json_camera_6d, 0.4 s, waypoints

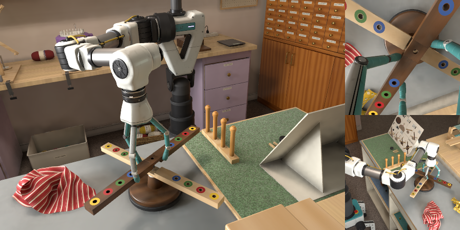R -85 138 768, 5 88 46, 79 25 -56, 80, tips 0 -9 200, 56 34 199, -56 33 200. Base. Camera 588, -6 -89 -46
{"arm": {"position": [-0.085, 0.138, 0.768], "rotation": [0.612, -0.394, 0.686, 0.789, 0.252, -0.560], "gripper": 0.080, "thumb": [0.000, -0.009, 0.200], "index": [0.056, 0.034, 0.199], "middle": [-0.056, 0.033, 0.200]}, "base": [0.000, 0.000, 0.000]}

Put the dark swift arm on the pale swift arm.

{"arm": {"position": [-0.084, 0.146, 0.773], "rotation": [0.611, -0.395, 0.686, 0.790, 0.251, -0.560], "gripper": 0.065, "thumb": [0.000, 0.003, 0.196], "index": [0.052, 0.026, 0.199], "middle": [-0.051, 0.024, 0.200]}, "base": [0.000, 0.000, 0.000]}
